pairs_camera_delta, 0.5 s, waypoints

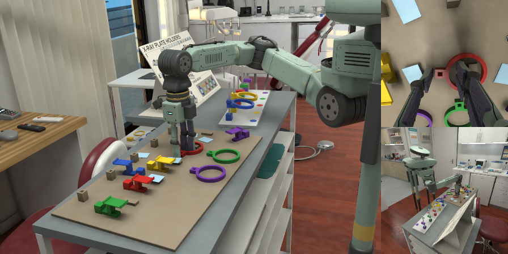R -23 61 1052, 7 93 36, 55 -34 76, 42. Base. Camera 468, -7 -93 -37

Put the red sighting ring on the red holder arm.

position x=+0 y=+0 z=+0 rotation rx=+0.0 ry=+0.0 rz=+0.1 grip=-17 | base forward=+0 left=+0 turn_left=+0.0
